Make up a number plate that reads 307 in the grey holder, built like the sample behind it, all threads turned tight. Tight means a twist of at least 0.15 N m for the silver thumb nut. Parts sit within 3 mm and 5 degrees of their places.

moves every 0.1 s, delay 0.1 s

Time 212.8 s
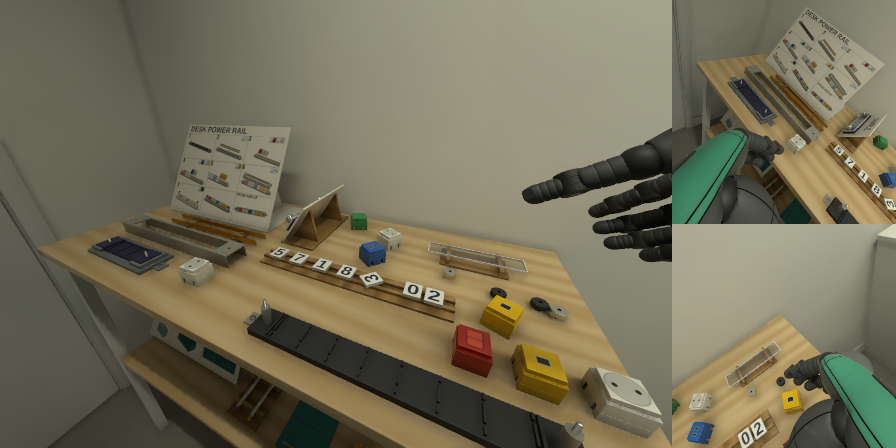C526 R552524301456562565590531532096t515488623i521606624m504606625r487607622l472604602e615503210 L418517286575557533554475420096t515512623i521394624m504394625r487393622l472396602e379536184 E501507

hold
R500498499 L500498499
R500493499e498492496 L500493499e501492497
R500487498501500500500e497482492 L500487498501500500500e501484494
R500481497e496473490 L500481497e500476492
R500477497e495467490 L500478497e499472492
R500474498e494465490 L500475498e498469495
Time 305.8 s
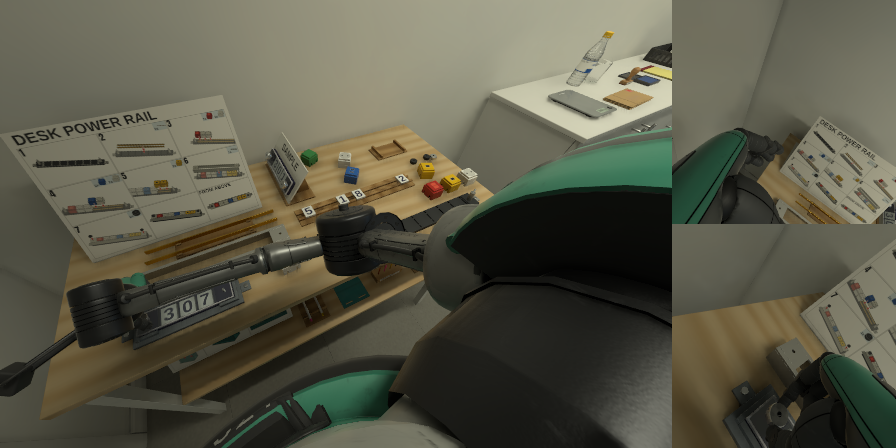C551 R407628289500600500421500562010t515530624i515565625m507545563r490543556l478542551e507582305 L380515258542557571591475466096t515512623i521394624m504394625r487393622l472396602e407523144 E466549

Rt496496500i503504500m500500503r500499503
Rt491499500i509501500m500500503l501499502
Rt486504500i513496500r500500502
Rt487507500i512494500m500500502l501500502
Rt493508500i506493500r500500502
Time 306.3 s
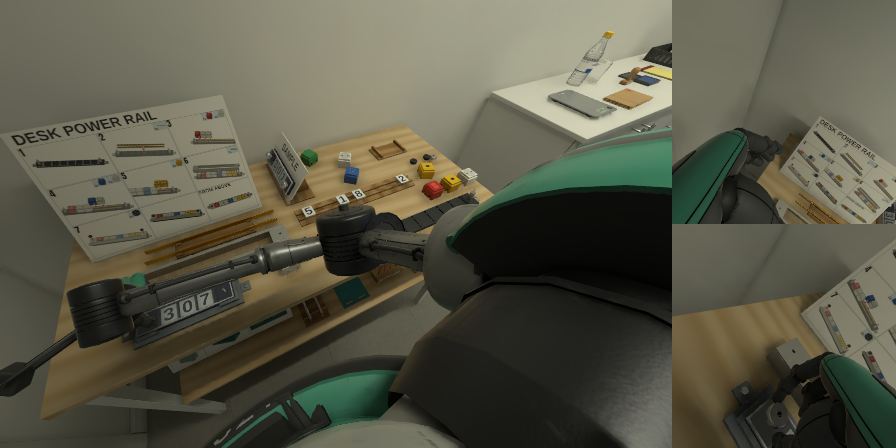C551 R407628289500600500421500562010t502530625i528565625m507545568r490542560l479541554e507582305 L380515258542557571591475466096t515512623i521394624m504394625r487393622l472396602e407523143 E466549

Rt502510500i499491499l500500501
Rt509512499i494488497m500500501
Rt510512498i494488496
Rt511506499i495491497l500500501
Ri495491497
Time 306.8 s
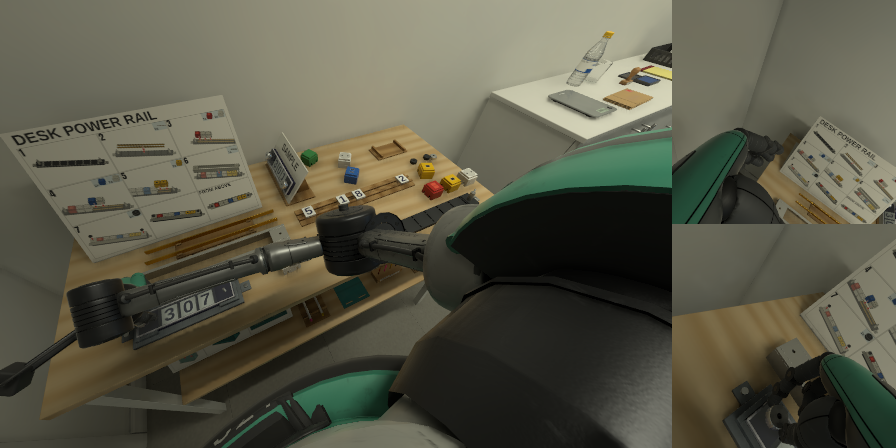C551 R407628289500600500421500562000t503538624i527560625m507545569r490542561l478541555e507582305 L380516258542557571591475466096t515512623i521394624m504394625r487393622l472396602e407523143 E466549

Rt511506499i494491497m500500501r500500501
Rt511507498i494491496
Rt511509497i494490496
Rt511510496i495490496
Rt511511496i496489496
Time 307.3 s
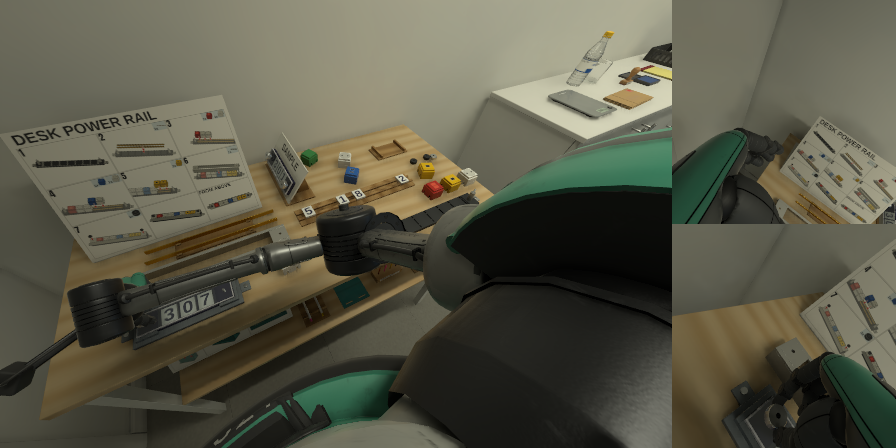C551 R407628289500600500421500562007t509532625i520563625m507545570r490542562l478541556e507582305 L380516258542557571591475466096t515512623i521394624m504394625r487393622l472396602e407523143 E466549

Rt510512496
hold
Rt503498500i499503500
Rt502495500i499506500
Rt500496500i501506500
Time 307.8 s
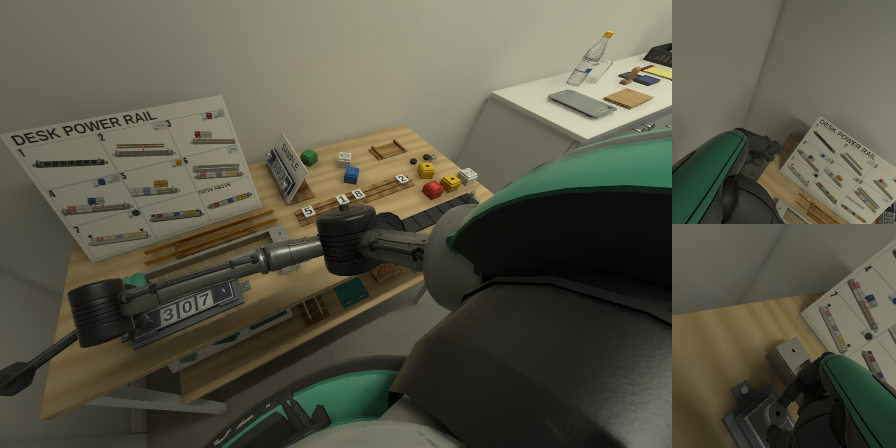C551 R407628289500600500421500562012t515529625i516566625m507545570r490542562l478541556e507582305 L380515258542557571591475466096t515512623i521394624m504394625r487393622l472396602e407523143 E466549

Rt494498500i506503500
Rt487502500i511498500
Rt486506500i513494500
Rt490508500i509492500
Rt499510499i502491499
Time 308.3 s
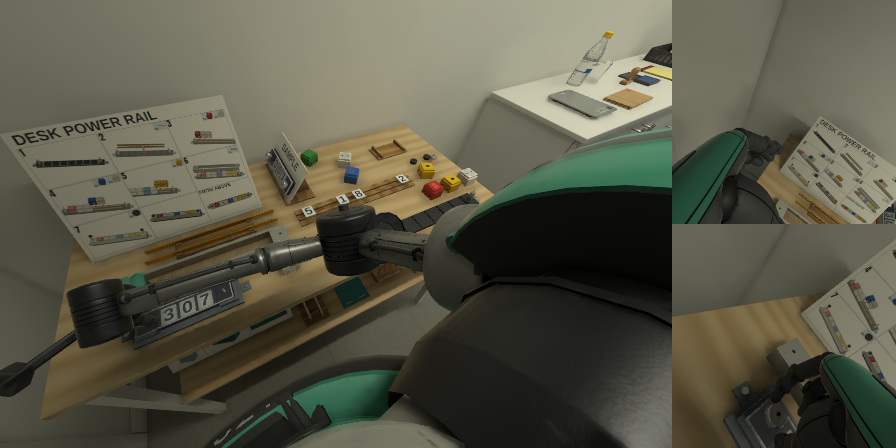C551 R407628289500600500421500562008t500531625i530564625m507545570r490542562l478541556e506582305 L380515258542557571591475466096t515512623i521394624m504394625r487393622l472396602e407523143 E466549

Rt507512499i496489498
Rt510513498i493487496
Rt510507499i494491497
Rt510506499
Rt511506499i495491497
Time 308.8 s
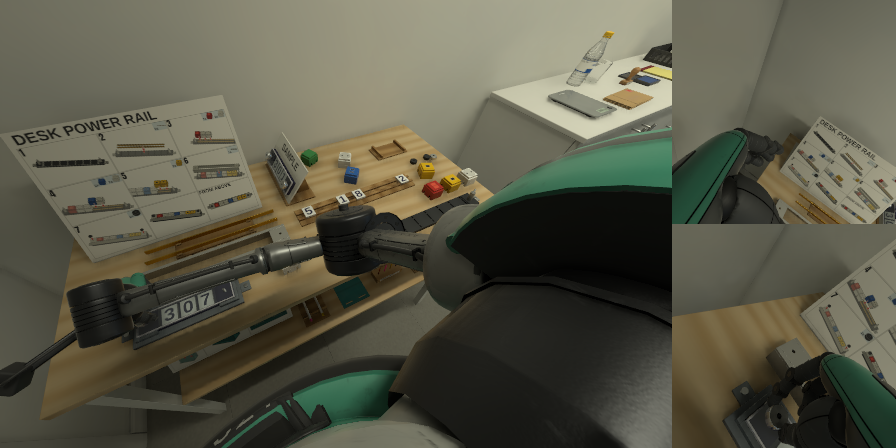C551 R407628289500600500421500562001t503537624i527560625m507545570r490542562l478541556e507582305 L380516258542557571591475466096t515512623i521394624m504394625r487393622l472396602e407523143 E466549

Rt511507498i494491496
Rt512508497i494491496
Rt512509497i494490496
Rt511511496i495490496
Rt510512496i496489496
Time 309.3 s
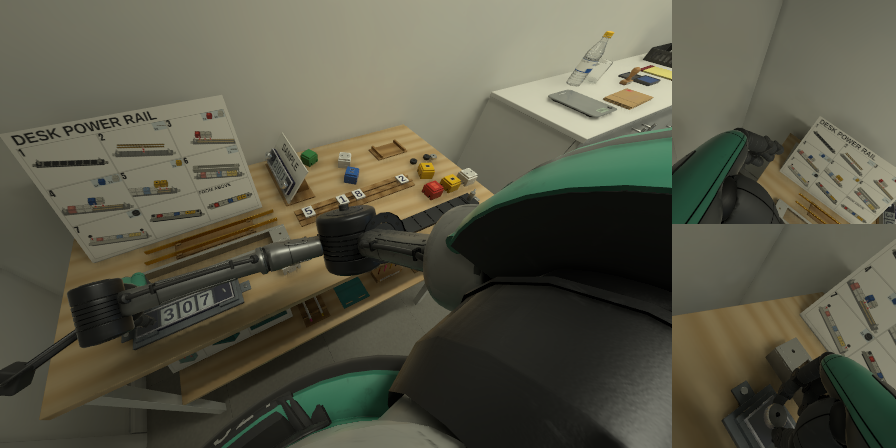C551 R407628289500600500421500562007t510532625i520563625m507545570r490542562l478541556e507582305 L380516258542557571591475466096t515512623i521394624m504394625r487393622l472396602e407523143 E466549

hold
Rt503499500i498502500
Rt501496500i499505500
Rt501495500i500505500
Rt497497500i504503500
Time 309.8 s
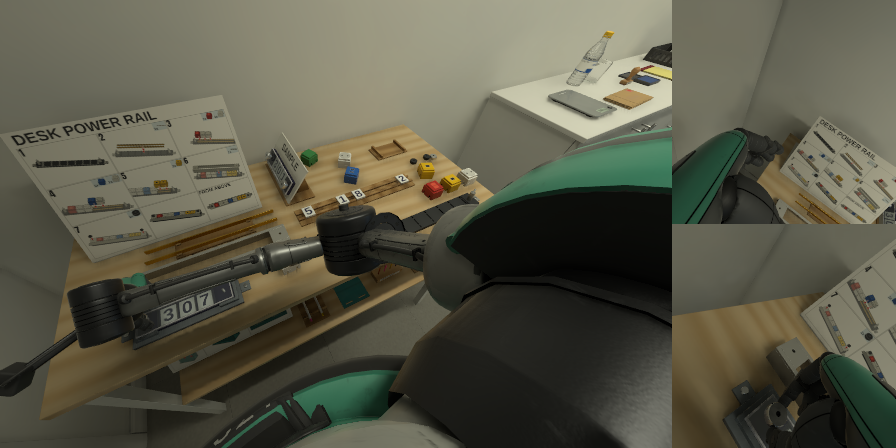C551 R407628289500600500421500562013t515528625i515567625m507545570r490542562l478541556e507582305 L380515258542557571591475466096t515512623i521394624m504394625r487393622l472396602e407523143 E466549

Rt491501500i510500500
Rt486505500i513495500
R501500500t487507500i511494500
Rt495508500i505492500
Rt504511499i498490498
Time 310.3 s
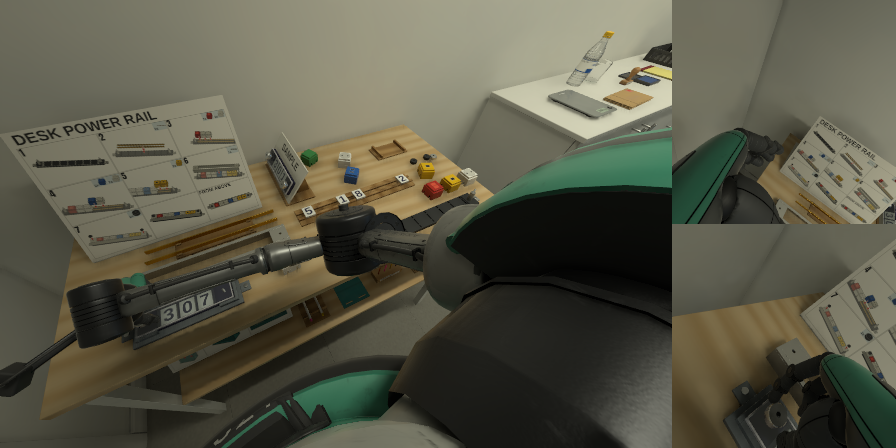C551 R407628289500600500421500562006t499532625i530563625m507545570r490542562l478541556e507582305 L380515258542557571591475466096t515512623i521394624m504394625r487393622l472396602e407523143 E466549

Rt510513498i494487497
Rt511508499i494490497
Ri494491497
Rt510507499
Rt510508498i494491496
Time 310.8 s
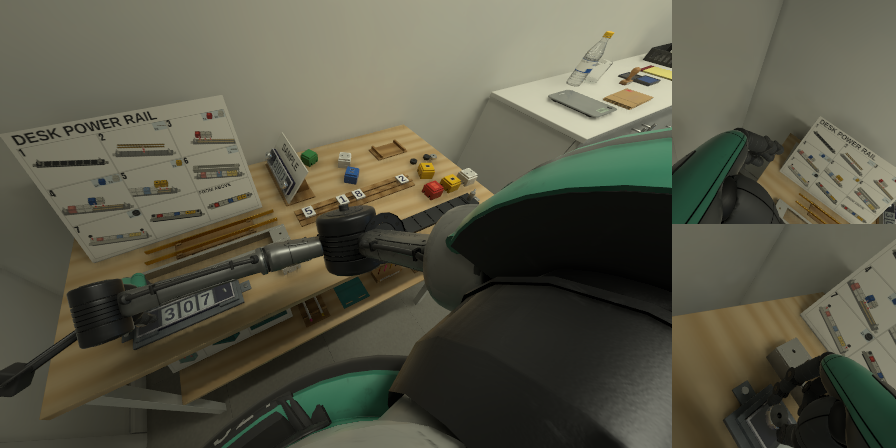C551 R407628289500600500421500562003t504535625i527561626m507545570r490542562l478541556e507582305 L380516258542557571591475466096t515512623i521394624m504394625r487393622l472396602e407523143 E466549

Rt511509497i494490496
Rt512509497i494490496
Rt512510496i495489496
Ri496489496
Rt509513496i497488496
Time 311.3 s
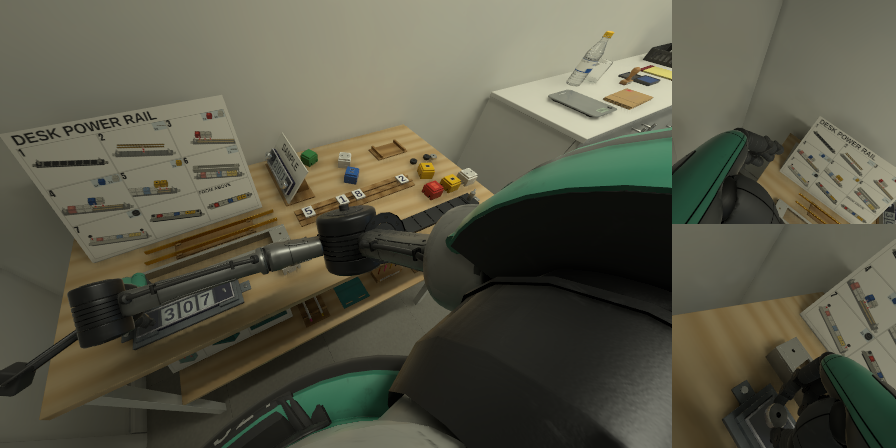C551 R407628289500600500421500562008t513531625i518564625m507545570r490542562l478541556e507582305 L380515258542557571591475466096t515512623i521394624m504394625r487393622l472396602e407523143 E466549

Rt503499500i497501500
Rt501497500i498503500
Rt500495500i499505500
Rt498497500i502504500
Rt492499500i508501500
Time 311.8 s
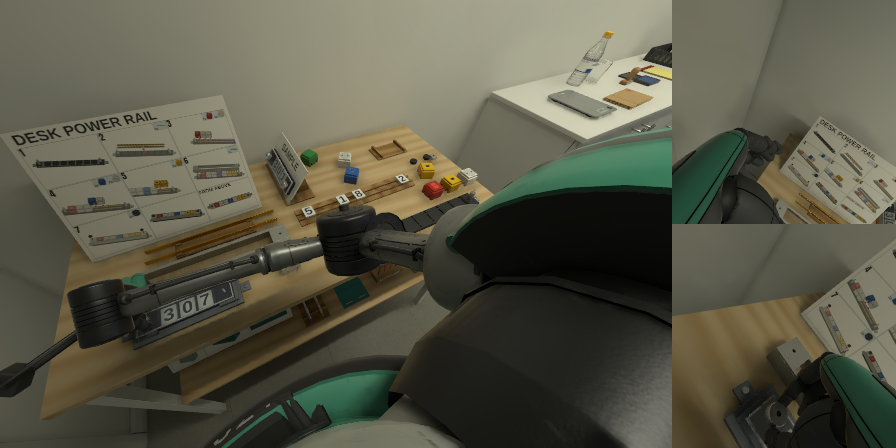C551 R407628289500600500421500562015t515527625i515568625m507545570r490542562l478541556e507582305 L380515258542557571591475466096t515512623i521394624m504394625r487393622l472396602e407523143 E466549

Rt487504500i513497500
Rt486507500i513493500
Rt492508499i507493499
Rt501510499i500491499
Rt508512498i495488497
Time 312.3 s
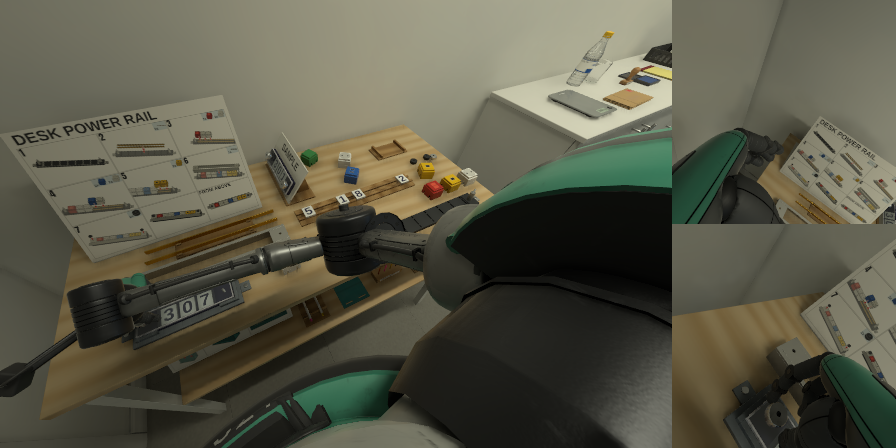C551 R407628289500600500421500562003t500535624i530562625m507545570r490542562l478541556e507582305 L380516258542557571591475466096t515512623i521394624m504394625r487393622l472396602e407523143 E466549

Rt510512498i493487496
Rt510507499i494490497
Rt510506499
Rt511506499i495491497
Rt511508498i494490496
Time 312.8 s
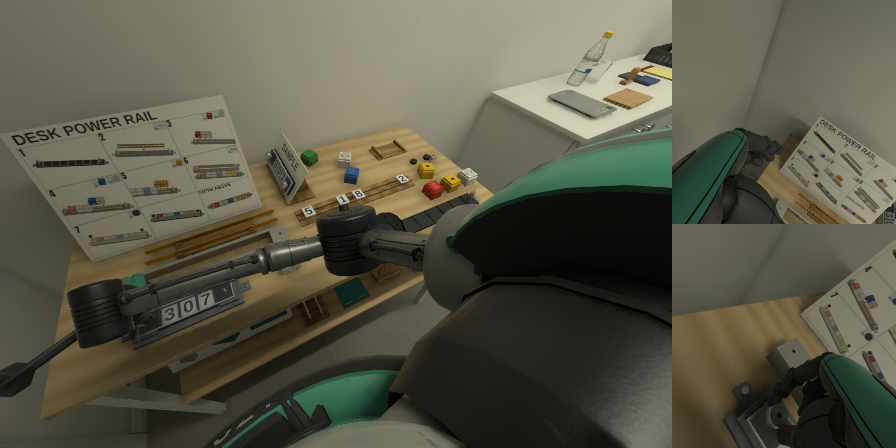C551 R407628289500600500421500562002t504536624i526561626m507545570r490542562l478541556e507582305 L380516258542557571591475466096t515512623i521394624m504394625r487393622l472396602e407523143 E466549

Rt512508498i494490496
Rt511509497i494490496
Rt511511496i495489496
Rt510512496
Ri498488496
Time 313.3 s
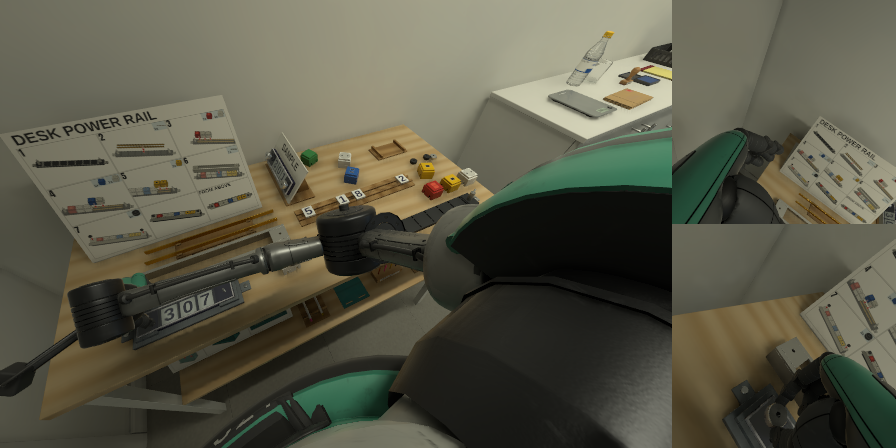C551 R407628289500600500421500562008t513532625i517564626m507545570r490542562l478541556e507582305 L380515258542557571591475466096t515512623i521394624m504394625r487393622l472396602e407523143 E466549

Rt502498500i498502500
Rt501495500i499505500
Rt500495500i501505500
Rt495497500i505503500
Rt489502500i511499500
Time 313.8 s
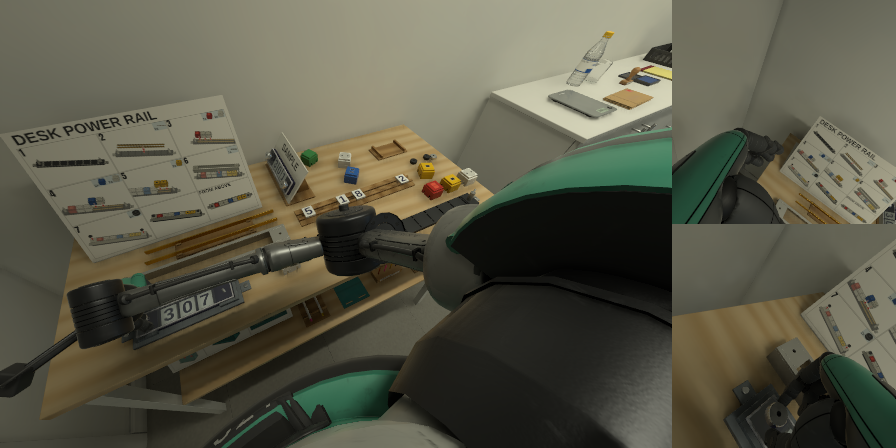C551 R407628289500600500421500562015t514526625i517569625m507545570r490542562l478541556e507582305 L380516258542557571591475466096t515512623i521394624m504394625r487393622l472396602e407523144 E466549

Rt485506500i513494500
Rt489508500i510492500
Rt497509499i503492499
Rt506511499i497489498
Rt510513498i493487496
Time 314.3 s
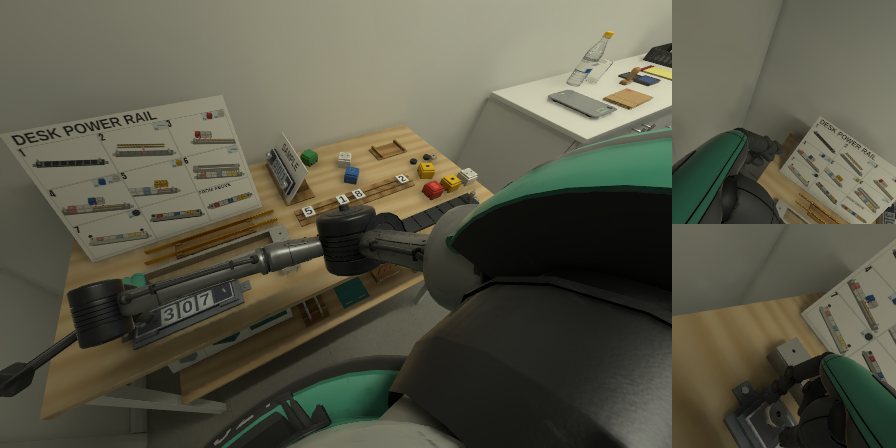C551 R407628289500600500421500562001t501537624i529560625m507545570r490542562l478541556e507582305 L380516258542557571591475466096t515512623i521394624m504394625r487393622l472396602e407523143 E466549

Rt511507499i494490497
hold
Rt511506499i495491497
Rt511507498i495491496
Rt511508498i494490496
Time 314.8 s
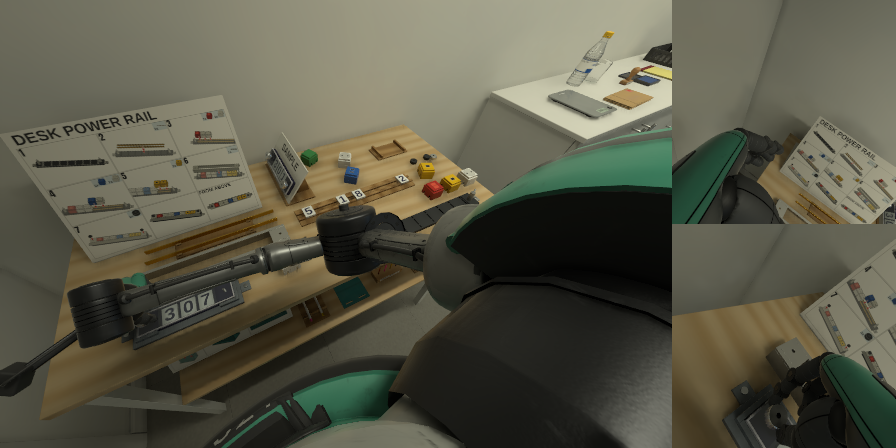C551 R407628289500600500421500562004t505535625i525562626m507545570r490542562l478541556e507582305 L380516258542557571591475466096t515512623i521394624m504394625r487393622l472396602e407523143 E466549

Rt511509497i494490496
Rt511510496i494489496
Rt511511496
Ri498488496
Rt503499500i498501500
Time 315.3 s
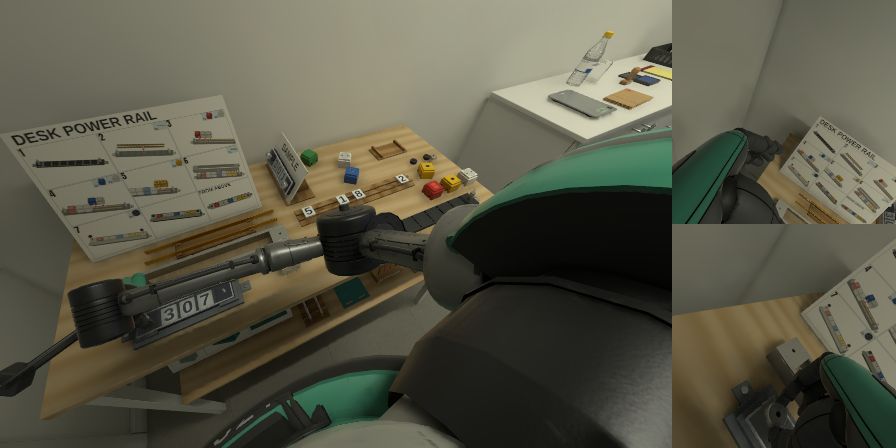C551 R407628289500600500421500562008t514531625i516564625m507545570r490542562l478541556e507582305 L380516258542557571591475466096t515512623i521394624m504394625r487393622l472396602e407523143 E466549

Rt501496500i498504500
Rt500495500i499505500
Rt497497500i503503500
Rt491500500i509500500
Rt487504500i513496500
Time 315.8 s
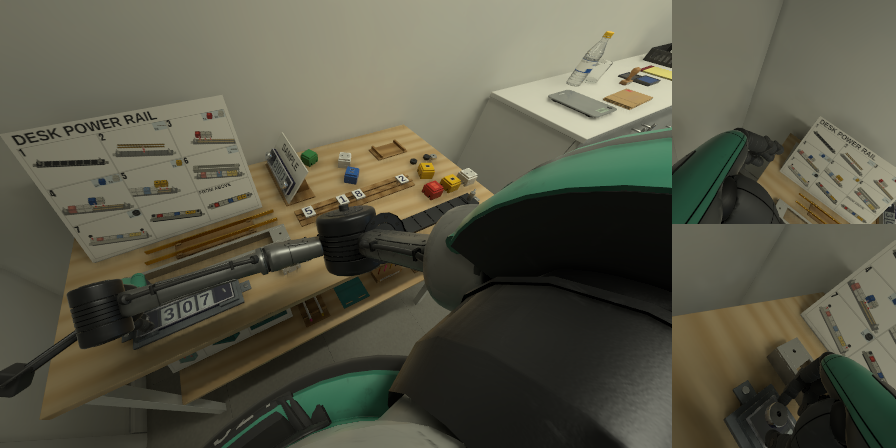C551 R407628289500600500421500562015t511526625i519568626m507545570r490542562l478541556e507582305 L380516258542557571591475466096t515512623i521394624m504394625r487393622l472396602e407523144 E466549

Rt487507500i512494500
Rt494508499i506493499
Rt502511499i499491498
Rt509513499i494487497
Rt510512499i494487497
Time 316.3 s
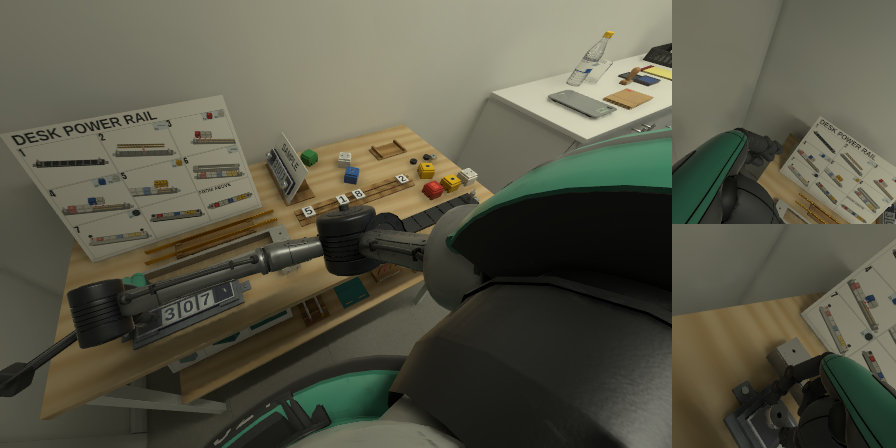C551 R407628289500600500421500562000t502537624i529560625m507545570r490542562l478541556e507582305 L380516258542557571591475466096t515512623i521394624m504394625r487393622l472396602e407523143 E466549

Rt510507499i494491497
Rt511506499
Rt511507498i494491496
Rt511508497i494490496
Rt511509497i494490496
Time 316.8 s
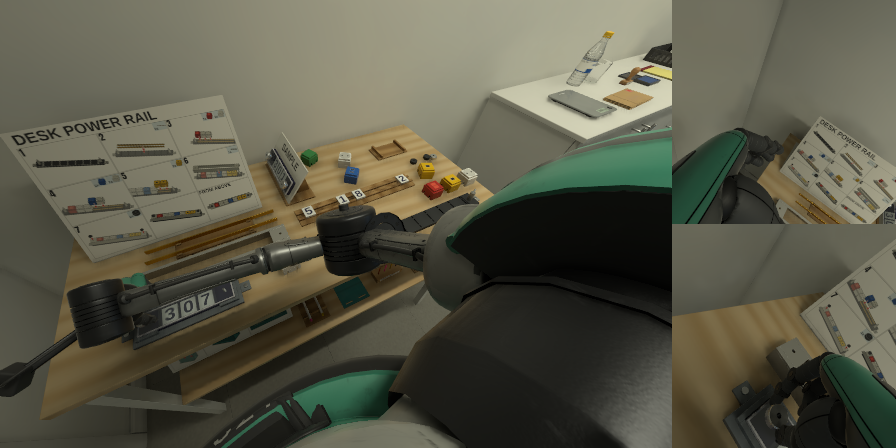C551 R407628289500600500421500562005t506534625i524562626m507545570r490542562l478541556e507582305 L380516258542557571591475466096t515512623i521394624m504394625r487393622l472396602e407523143 E466549

Rt511510497i495489496
Rt511511496i496489496
Ri497488496
Rt508513496
Rt501497500i498503500
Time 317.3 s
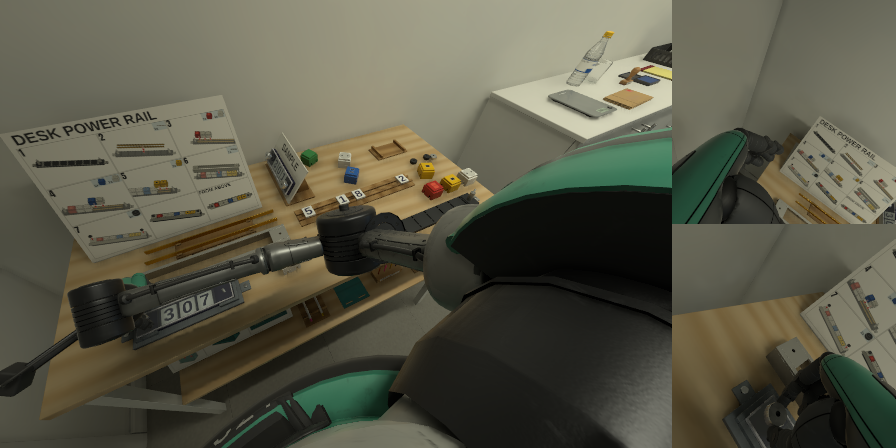C551 R407628289500600500421500562008t515531625i516564625m507545570r490542562l478541556e507582305 L380515258542557571591475466096t515512623i521394624m504394625r487393622l472396602e407523143 E466549

Rt500495500i500506500
Rt498495500i501505500
Rt493498500i506502500
Rt488503500i512497500
Rt486507500i514494500
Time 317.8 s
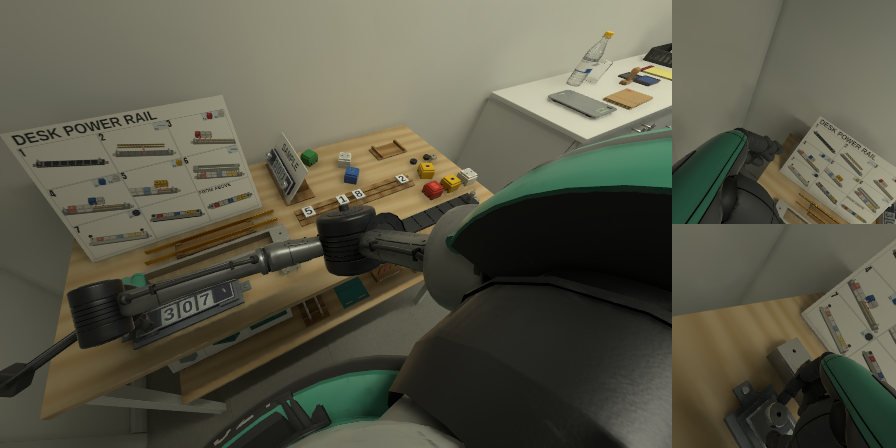C551 R407628289500600500421500562015t511526625i519569625m507545570r490542562l478541556e507582305 L380516258542557571591475466096t515512623i521394624m504394625r487393622l472396602e407523144 E466549

Rt490508500i509493500
Rt499509499i502492499
Rt507512499i495489498
Rt510513498i493486496
Rt510507499i494490497
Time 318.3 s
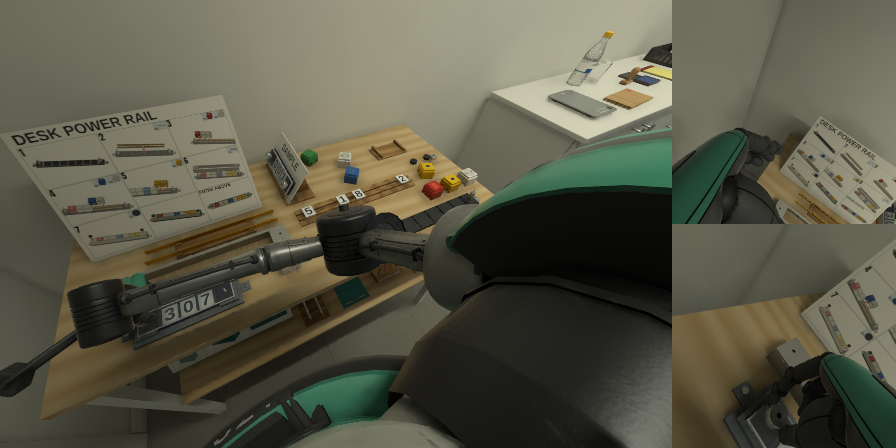C551 R407628289500600500421500562000t502538624i528560625m507545570r490542562l478541556e507582305 L380516258542557571591475466096t515512623i521394624m504394625r487393622l472396602e407523143 E466549

Rt511506499
Ri494491497
Rt511507498i494491496
Rt511508497i494490496
Rt512509497i495490496
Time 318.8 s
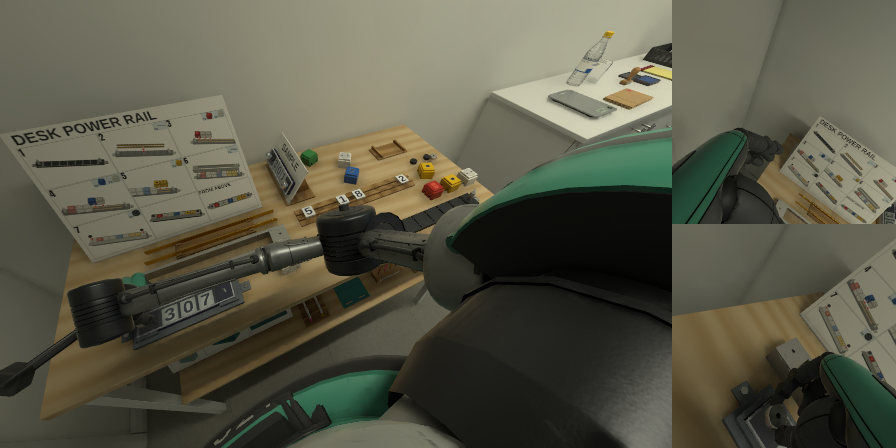C551 R407628289500600500421500562005t507534625i523562626m507545570r490542562l478541556e507582305 L380516258542557571591475466096t515512623i521394624m504394625r487393622l472396602e407523143 E466549

Rt511511496i495489496
Rt510512496i496489496
Rt508512496
Rt503498500i498501500
Rt501495500i499505500
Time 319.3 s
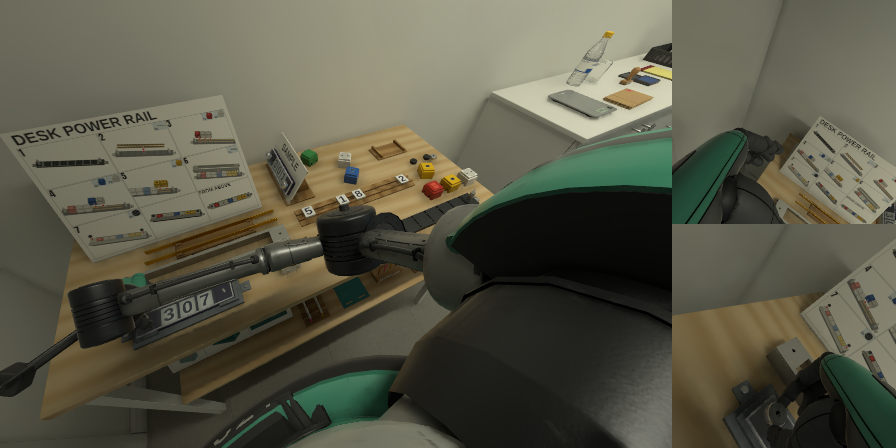C551 R407628289500600500421500562009t515531625i516564625m507545570r490542562l478541556e507582305 L380515258542557571591475466096t515512623i521394624m504394625r487393622l472396602e407523143 E466549

hold
Rt496497500i504503500
Rt490501500i510499500
Rt486505500i513495500
Rt488507500i512493500
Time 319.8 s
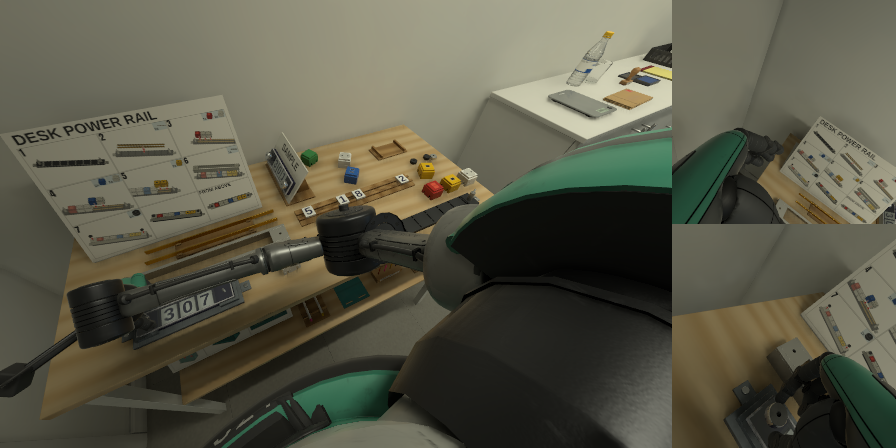C551 R407628289500600500421500562013t505528625i525567626m507545570r490542562l478541556e507582305 L380516258542557571591475466096t515512623i521394624m504394625r487393622l472396602e407523144 E466549

Rt496508499i505493499
Rt504511499i498490498
R500500500t509513498i493487496
Rt511508500i494490497
Ri494491497
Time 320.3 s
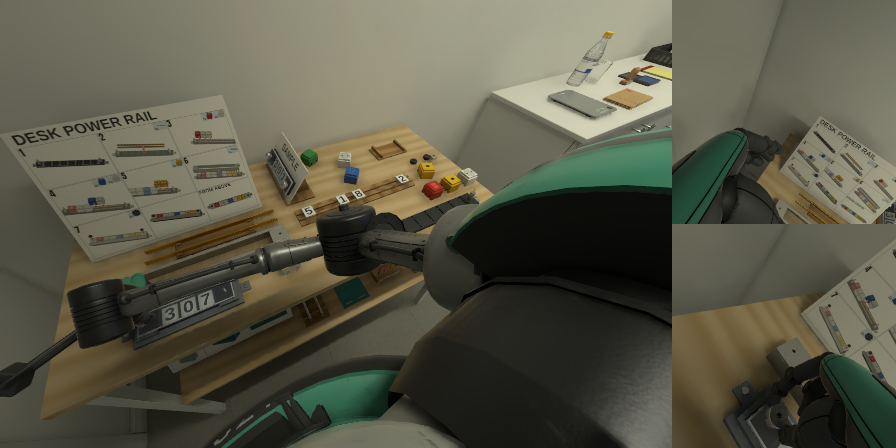C551 R407628289500600500421500562001t503537624i528560625m507545570r490542562l478541556e507582305 L380516258542557571591475466096t515512623i521394624m504394625r487393622l472396602e407523143 E466549

Rt511507499
Ri494491497
Rt511508497i494490496
Rt512509497i494490496
Rt512510496i495489496
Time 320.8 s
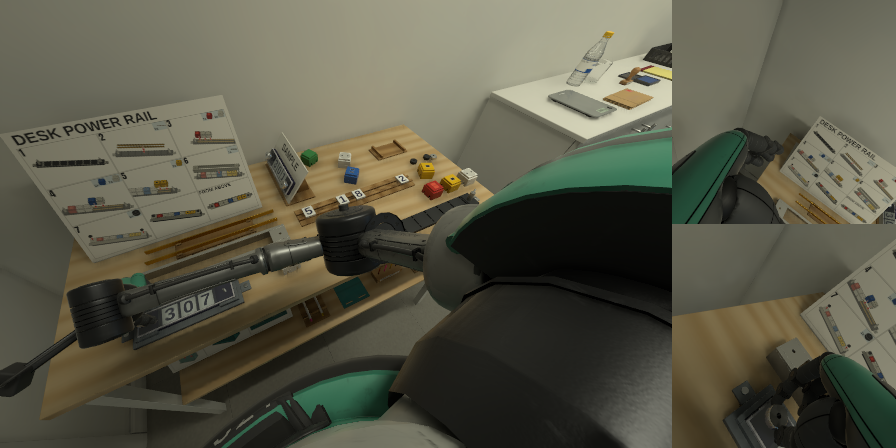C551 R407628289500600500421500562006t507533625i523562626m507545570r490542562l478541556e507582305 L380516258542557571591475466096t515512623i521394624m504394625r487393622l472396602e407523143 E466549

Ri496489496
Rt509513496i497489496
Rt503500500i497501500
Rt501497500i498504500
Rt500495500i499505500
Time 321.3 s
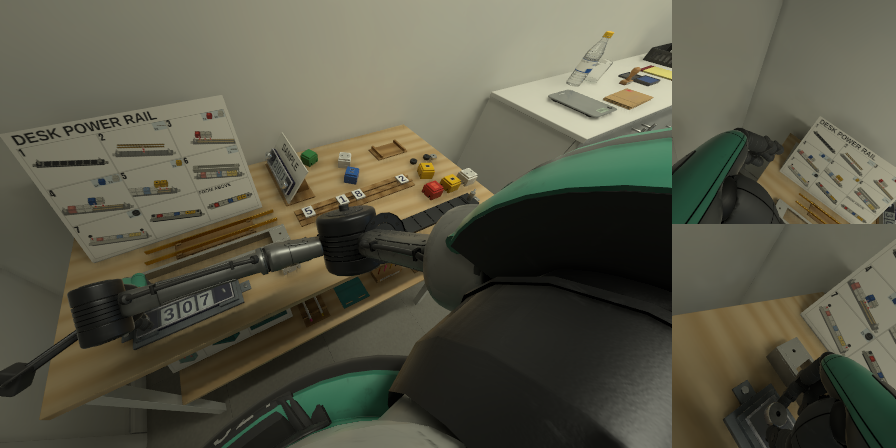C551 R407628289500600500421500562011t515529625i515566626m507545570r490542562l478541556e507582305 L380515258542557571591475466096t515512623i521394624m504394625r487393622l472396602e407523144 E466549

Rt498497500i502504500
Rt493499500i508501500
Rt487504500i513497500
Rt486507500i513493500
Rt492508499i508492499
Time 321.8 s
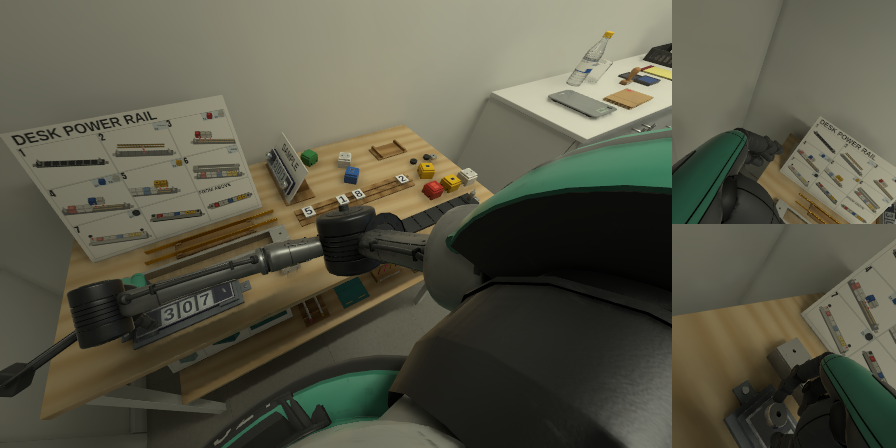C551 R407628289500600500421500562011t502529625i528566626m507545570r490542562l478541556e507582305 L380515258542557571591475466096t515512623i521394624m504394625r487393622l472396602e407523143 E466549

Rt501510499i500491499
Rt508512498i495488497
Rt510512498i493487496
Rt510507499i494491497
Rt510506499
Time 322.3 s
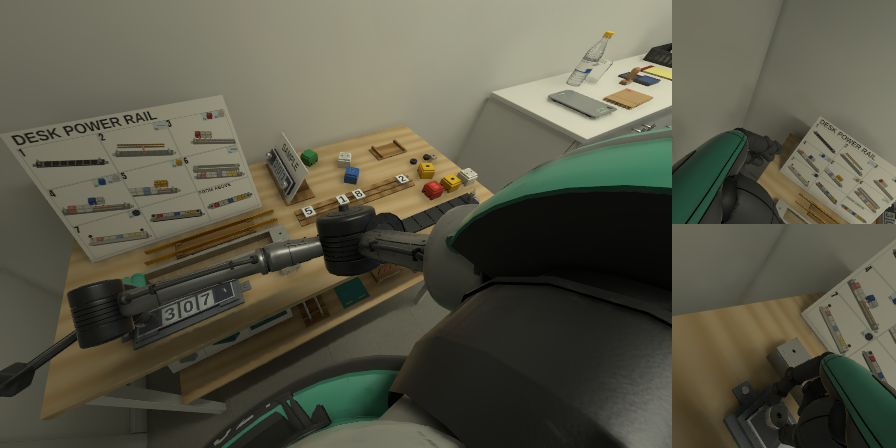C551 R407628289500600500421500562000t502538624i528560625m507545570r490542562l478541556e507582305 L380516258542557571591475466096t515512623i521394624m504394625r487393622l472396602e407523143 E466549

Rt511506499i494491497
Rt511508498i494491496
Rt512509497i494490496
Rt512510497i495490496
Rt511511496i496489496
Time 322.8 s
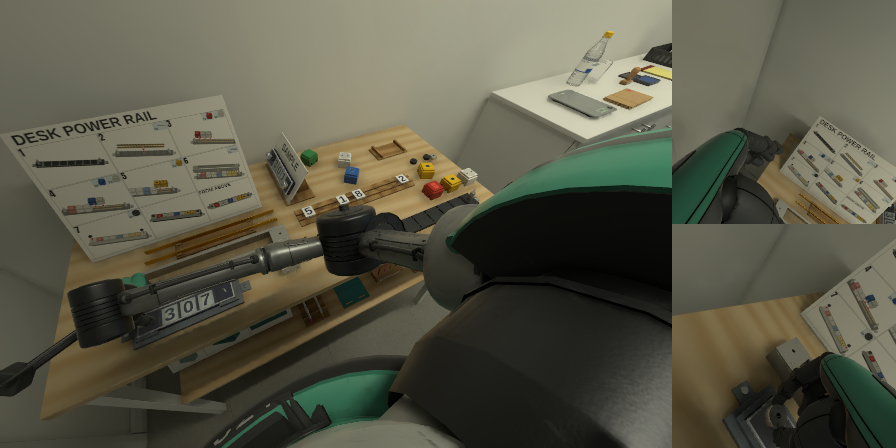C551 R407628289500600500421500562007t509532625i521563626m507545570r490542562l478541556e507582305 L380515258542557571591475466096t515512623i521394624m504394625r487393622l472396602e407523143 E466549

Rt510512496i497488496
Ri498488496
Rt502498500i498502500
Rt501495500i499505500
Rt499495500i500505500
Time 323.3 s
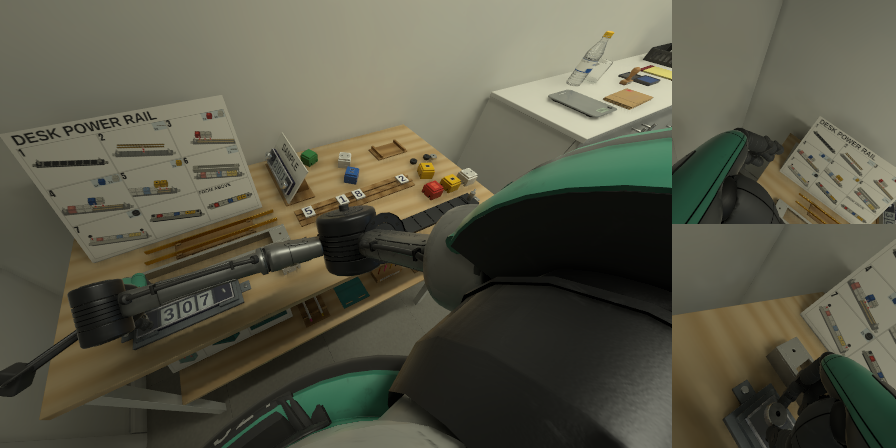C551 R407628289500600500421500562010t515530625i515565625m507545570r490542562l478541556e507582305 L380515258542557571591475466096t515512623i521394624m504394625r487393622l472396602e407523143 E466549

Rt495498500i505503500
Rt489502500i511499500
Rt486506500i514495500
Rt489508500i510493500
Rt497509499i503492499
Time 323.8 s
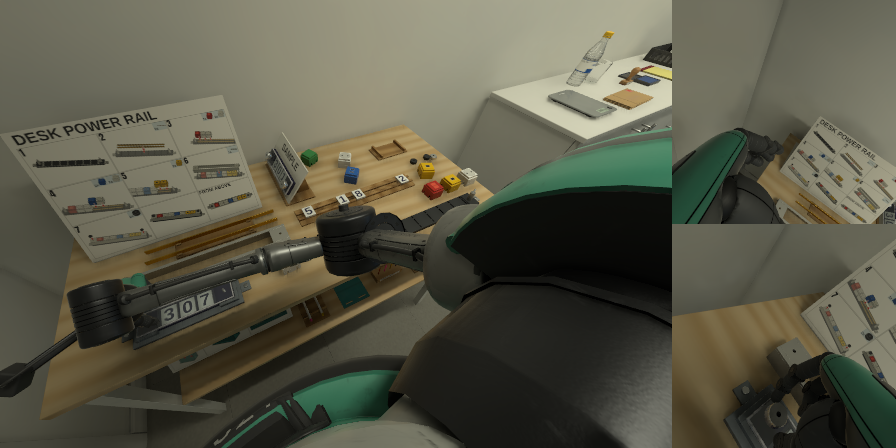C551 R407628289500600500421500562009t501531625i530564625m507545570r490542562l478541556e507582305 L380515258542557571591475466096t515512623i521394624m504394625r487393622l472396602e407523143 E466549

Rt505511499i496489498
Rt510512498i493487496
Rt510507499i494490497
Rt510506499
Rt511506499i495491497
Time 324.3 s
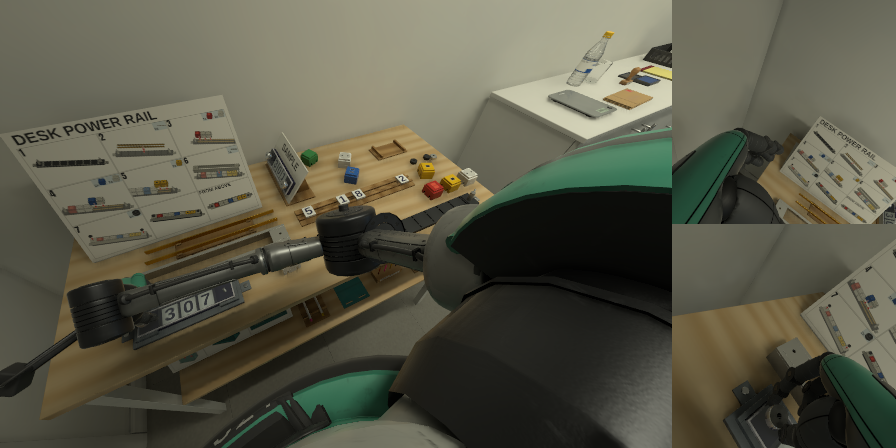C551 R407628289500600500421500562002t503536624i527561625m507545570r490542562l478541556e507582305 L380516258542557571591475466096t515512623i521394624m504394625r487393622l472396602e407523143 E466549

Rt511507498i495491496
Rt511508497i494490496
Rt511509497i494490496
Rt511510496i495489496
Rt511512496i496489496
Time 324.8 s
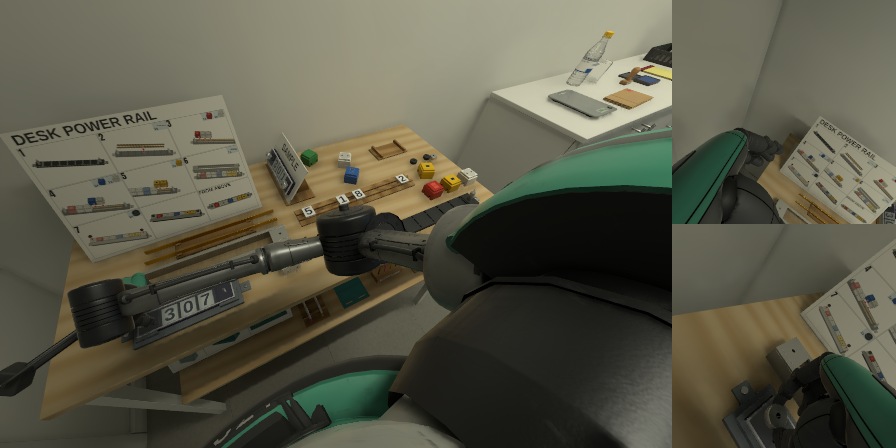C551 R407628289500600500421500562007t510532624i519563625m507545570r490542562l478541556e507582305 L380516258542557571591475466096t515512623i521394624m504394625r487393622l472396602e407523143 E466549

hold
Rt503499500i497501500
Rt501496500i499504500
Rt501495500i500505500
Rt497497500i503504500
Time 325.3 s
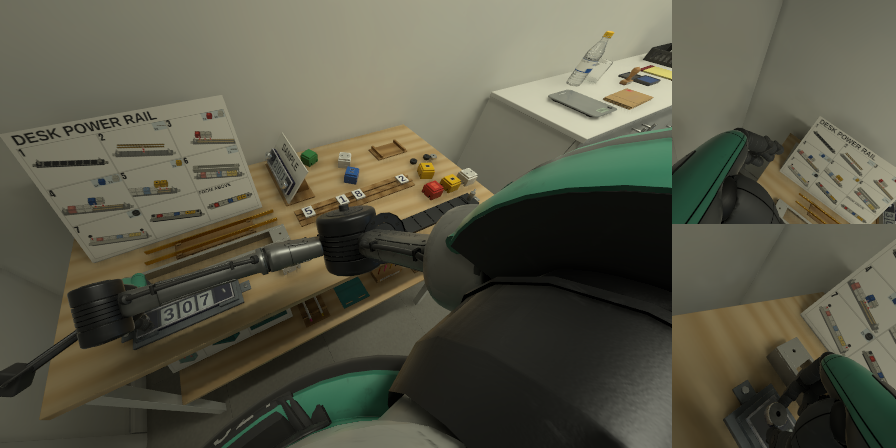C551 R407628289500600500421500562013t515528624i515567625m507545570r490542562l478541556e507582305 L380515258542557571591475466096t515512623i521394624m504394625r487393622l472396602e407523143 E466549

Rt491500500i508501500
Rt487504500i513496500
Rt487507500i513493500
Rt494508500i507492500
Rt502510499i499490498
